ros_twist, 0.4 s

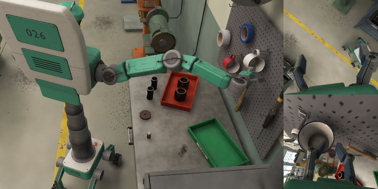R 159 -1023 574, 90 -37 -22, -31 -22 -92, 26. L 371 352 332, 41 -14 -90, -30 -95 1, 116. Base. Camera -1051 -792 1494, 67 20 -71, 31 -95 2

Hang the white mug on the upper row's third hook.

right_twist: {linear: {x: -0.117, y: 0.127, z: 0.017}, angular: {x: 0.00, y: 0.00, z: 0.00}}
right_gripper: {position: 0.026}
left_twist: {linear: {x: 0.000, y: 0.000, z: 0.000}, angular: {x: 0.00, y: 0.00, z: 0.00}}
left_gripper: {position: 0.116}
cmd_vel: {linear: {x: 0.000, y: 0.000}, angular: {z: 0.000}}
